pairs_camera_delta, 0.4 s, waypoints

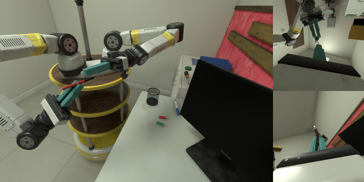R -207 -18 440, 69 -72 -12, 66 69 -29, 8. L -169 -66 434, -68 40 -61, 73 26 -64, 0. Camera 571, 5 -82 -58

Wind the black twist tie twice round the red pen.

R: position x=-9 y=-17 z=-1 rotation rx=-4.9 ry=+2.5 rz=-4.9 grip=-8 | L: position x=+0 y=+0 z=+0 rotation rx=+24.9 ry=-15.2 rz=+22.8
